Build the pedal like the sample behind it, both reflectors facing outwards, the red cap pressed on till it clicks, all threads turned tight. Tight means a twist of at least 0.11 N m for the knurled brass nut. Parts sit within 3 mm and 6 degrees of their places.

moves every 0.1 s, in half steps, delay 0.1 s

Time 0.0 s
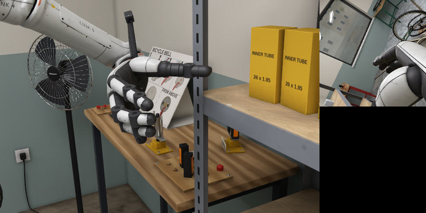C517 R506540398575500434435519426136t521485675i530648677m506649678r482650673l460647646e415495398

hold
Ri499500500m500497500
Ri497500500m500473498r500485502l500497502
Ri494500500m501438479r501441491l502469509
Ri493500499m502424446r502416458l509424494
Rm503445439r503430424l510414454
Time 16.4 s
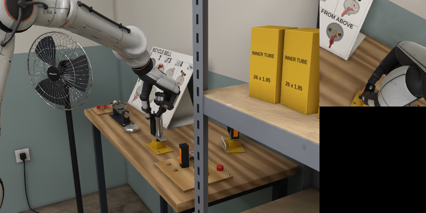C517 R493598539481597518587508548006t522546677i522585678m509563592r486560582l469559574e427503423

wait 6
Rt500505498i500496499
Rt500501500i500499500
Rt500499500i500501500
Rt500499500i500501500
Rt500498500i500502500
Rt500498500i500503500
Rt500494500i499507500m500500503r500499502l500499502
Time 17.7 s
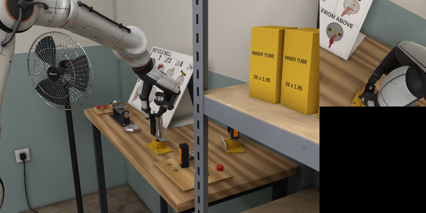C517 R494598539481597517587508548010t521544677i522587678m509563592r486560582l469559574e428503423

Rt500493500i499507500m500497505r500497504l500498505
Rt500495500i499506500m500497506r500496505l500499505
Rm500497506r500499507l500501504
Rm500500503r500500506l501500502
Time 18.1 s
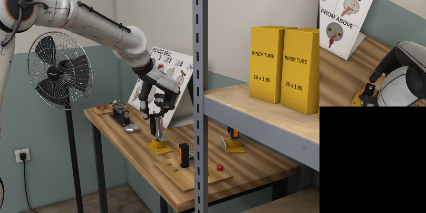C517 R494598539481597517587508548019t521537677i522595678m510560597r486556586l469557579e428503423

Rm500500503r500501505l500500502
Rm499500503r500500503l500499502
Rm499500503r500500502
Rm500501503l501499502
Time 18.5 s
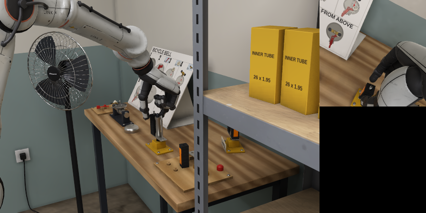C517 R494598539481597517587508548019t521537677i521596678m509559601r486557593l469557582e427503423

Rm500501502r500500501
Rm500501502
R500496498m500501502l501499501
R499488498
R499478496500502500500m500501501
R500468492502506499500
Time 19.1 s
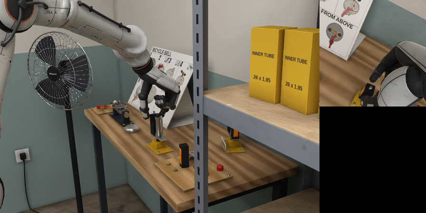C517 R494597539481597517587508548020t521537677i521596678m509561605r486557594l470556584e427503423

R503464488502512499500t500498500i500502500
R504466482505522497500
R507474477505528495500
R509484469507530496500
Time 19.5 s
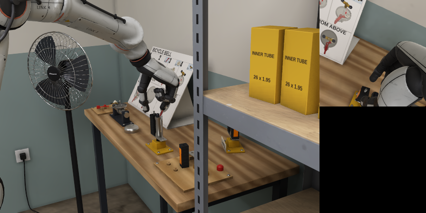C517 R494590537485596521592506539022t521536677i522598678m509561605r486557594l470555584e425501419

R510492465507532496500
R510496465507534496500
R511498463507536496500
R511500463508534494500
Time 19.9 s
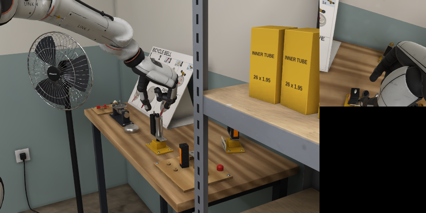C517 R497588531494595530599501516023t521535677i522598678m509561605r486557594l470555584e421499414

R513502464508534494500
R513502464505536495500
R513504464505536495500
R511506463508536494500
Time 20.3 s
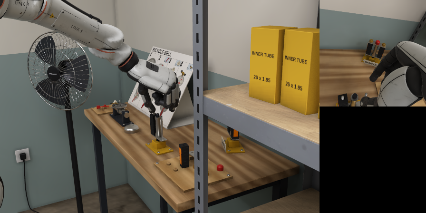C517 R501588523507593536599497489023t521535677i522598678m509561605r486557594l470555584e419498412

R511506463508536494500
R512506466507536496500
R514506466507536496500
R512508466507536496500
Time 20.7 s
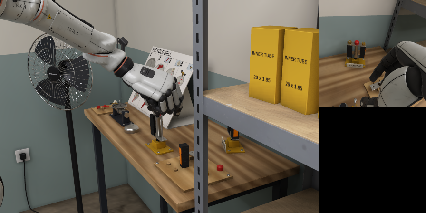C517 R504589516520590538593495463023t521535677i522598678m509561605r486557594l470555584e418498412

R512510466508536494500
R512510468508536494500
R512510468507536496500
R512510468507536496500
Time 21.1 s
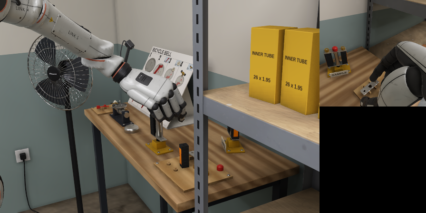C517 R507591509535586537579494439023t521535677i522598678m509561605r486557594l470555584e419499415

R512512468507536496500
R512514468507536496500
R513514470507536496500
R513516472507536496500
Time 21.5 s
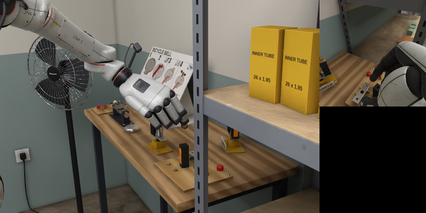C517 R510593502547583531559496420023t521535677i522598678m509561605r486557594l470555584e420501420

R511518472507536496500
R508520475505534495500
R507518481505526495500
R505514489505520497500
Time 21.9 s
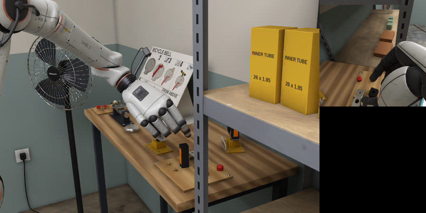C517 R514597495558579520533500406023t521535677i522598678m509561605r486557594l470555584e424505428

R502508492502512499500
R499502496500506498500
R499500496
hold
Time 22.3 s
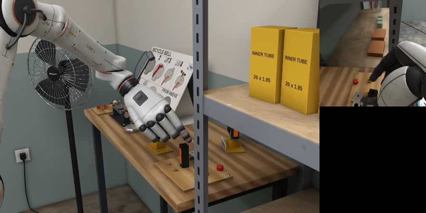C517 R514599494561578517525501403023t521535677i522598678m509561605r486557594l470555584e425506430

hold
R499500496
R497504493500498502500
R498512491
R498516491
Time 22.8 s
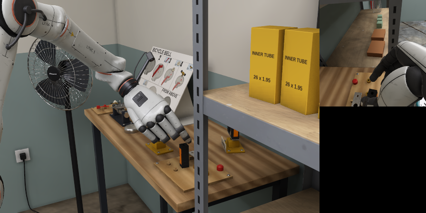C517 R514600494560578517526501403023t521535677i522598678m509561605r486557594l470555584e425506430

R497522495
R497524497
R499524498
R500522498t501502500i500498500
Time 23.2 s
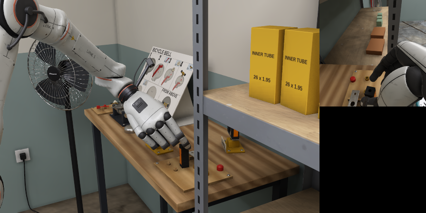C517 R514605493560578517526501403023t521535677i522598678m509561605r486557594l470555584e426506431

R501516496t500505499i500497499m500500499r500501499
R499508496t500502500i500498500m500501500r500501500
R499502498
hold
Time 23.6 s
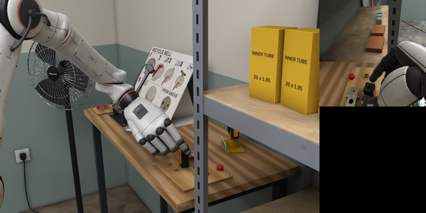C517 R514609493560578517526500403019t521538676i522596678m509561604r486557593l470555584e427507433

Rt500499500
Rt500503500i499498500
R500498498t500505500i499495500
Rt500506500i500495500
Rt500505500i500494500
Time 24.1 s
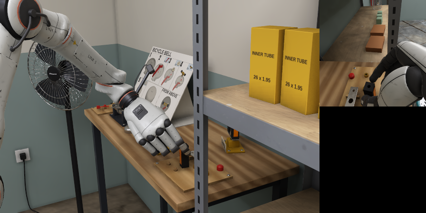C517 R514609493560578517526501403017t521540677i521594678m509562605r486557594l470555584e427508433

Rt500505500i501494500
Rt500505500i501494500
Rt500505500i501494500
Rt500501500i500499500
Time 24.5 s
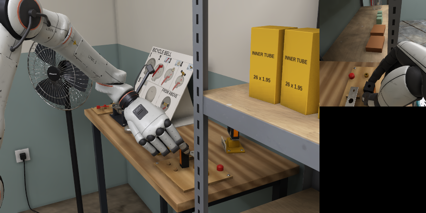C517 R514609493560578517526501403007t521546677i522587678m509562605r486557594l470555584e427508433

Rt500504498i500496498m499500499r500500499l500500499
Rt501507498i501494498m500499495r500500496l500500496
Rl501500496
Ri501494498m500500495r500500496l501501496
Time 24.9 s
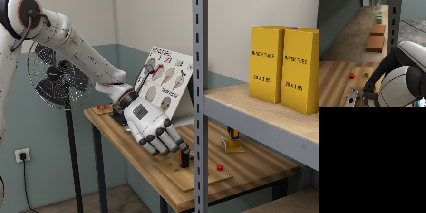C517 R514609493560578517526501403006t521546677i522586678m509562604r486557592l470556583e427508433

Rm500500495r499500496l501501496
Rr499500496
Rm500500496r500501496l500501497
Rm500500496r500501496l500501497
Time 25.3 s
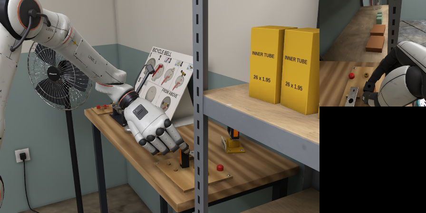C517 R514609493560578517526501403005t522547677i522586678m509562597r486557587l470557578e427508433

R500490498500500502500
R500482498501498504500m500501497r499501497l500501498
R500476500502494511500
R500474500502492517500r500502498
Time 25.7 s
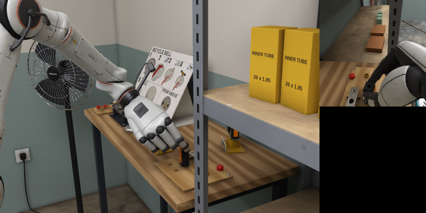C517 R514607493559579517527501404006t522547677i522586678m509562593r486558583l470558575e426507432

R501474504505488524500
R501474506506482528500
R500476508506478526500
R500478508508478527500
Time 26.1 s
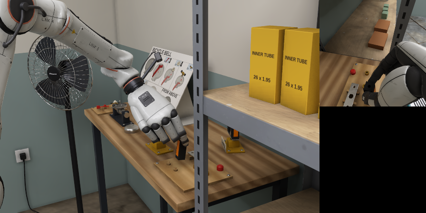C517 R513603495543587524535509407006t522547677i522586678m509563592r486560581l469558574e426504425

R498478510509476525500
R498478510511474523500
R498480510511474521500
R500478510510472519500
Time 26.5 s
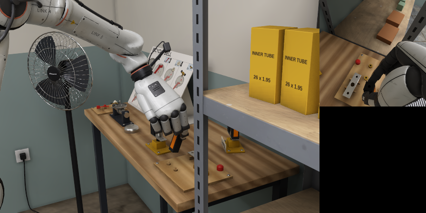C517 R511599498520591536549523416006t522547677i522586678m509563592r486560581l469558574e426501419

R497478512511470515500
R497480512513470513500
R497482512514468511500
R497482512514468510500
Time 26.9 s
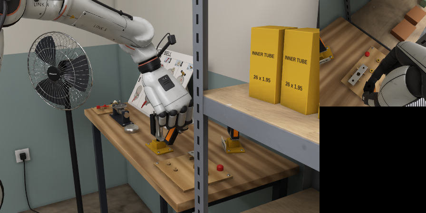C517 R510595502499589545562536431006t522547677i522586678m509563592r486560581l469558574e425499414

R495480513515468508500
R495480513516468504500
R495482513516468502500
R495482513516468500500
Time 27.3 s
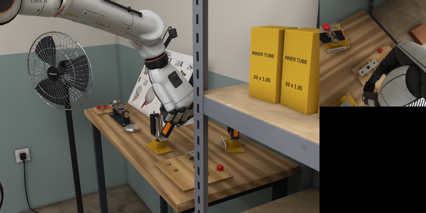C517 R508591506482583552575546452006t522547677i522586678m509563592r486560581l469558574e425498410

R494482515515468497500
R494482515515468495500
R492482517516468492500
R492482515515470489500
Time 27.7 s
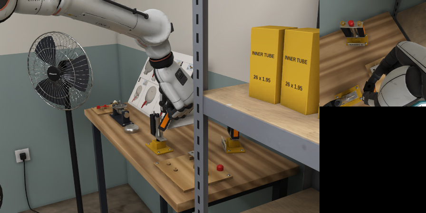C517 R506586510469578555584549478006t522547677i522586678m509563592r486560581l469558574e425498407

R490480516515472487500
R490480518516472485500
R490482518516472483500
R490482518515474481500
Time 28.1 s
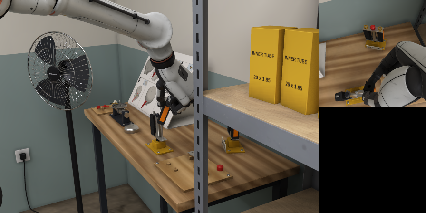C517 R504582514464575556591541503006t522547677i522586678m509563592r486560581l469558574e423497405

R490482518513476478500
R487480520513476478500
R485482519512476476500
R487486520512478476500
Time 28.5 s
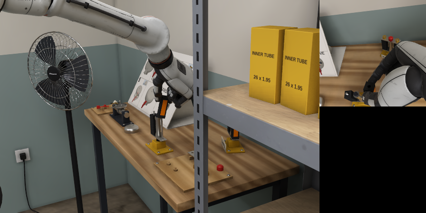C517 R502578520465575556593523528006t522547677i522586678m509563592r486560581l469558574e421496403

R487488520510482476500
R488494516507486477500
R489496512504490482500t501507498i500495499m500500499
R494500507502492490500
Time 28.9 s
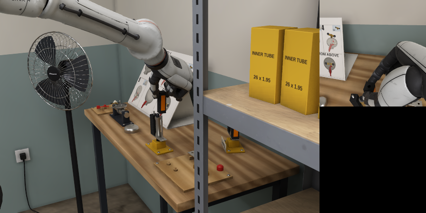C517 R501576524471578556592506540006t522547677i522586678m509563592r486560581l469558574e420496402

hold
hold
hold
hold
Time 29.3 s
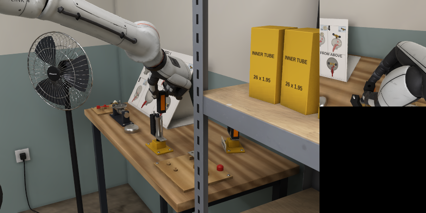C517 R500576525472579555590501543006t522548676i522587678m509563591r486560581l469558574e420496402

R496500499502502499500
R494502499505502497500
R495504497505502495500
R497508495503502495500i501493498
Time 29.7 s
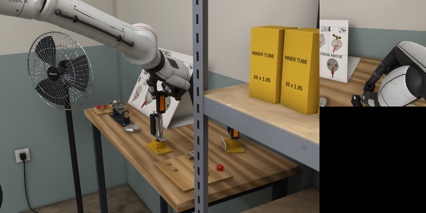C517 R499577525474578557591499542006t522548676i522587678m509563591r486560581l469558574e419496402

R499508498
R499508498
R499508498
R499510498
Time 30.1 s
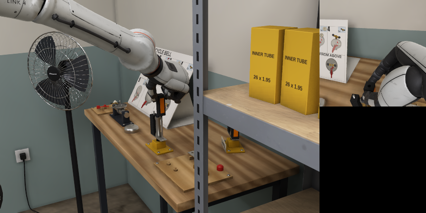C517 R499579525476578558591497542006t522548676i522586678m509563591r486560581l469558574e419496401

R500510498
R500508498
R500506498
hold
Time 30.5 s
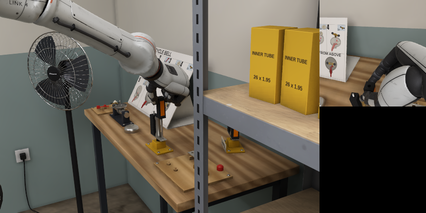C517 R499581525476578558591497542006t522548676i522586678m509563591r486560581l469558574e419496402

R499500498
hold
hold
hold
R499506498
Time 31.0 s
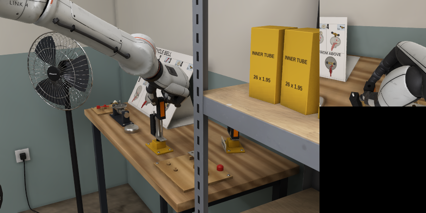C517 R499582525476578558591497542006t522548676i522586678m509563591r486560581l469558574e419496402

R500518498
R500534498
R500546498
R499552498
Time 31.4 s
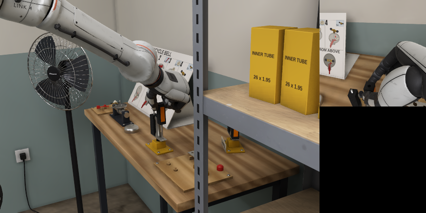C517 R499587525476578558591497542006t522548676i522586678m509563591r486560581l469558574e421496403

R499554496
R499544496
R499534496
R499520498
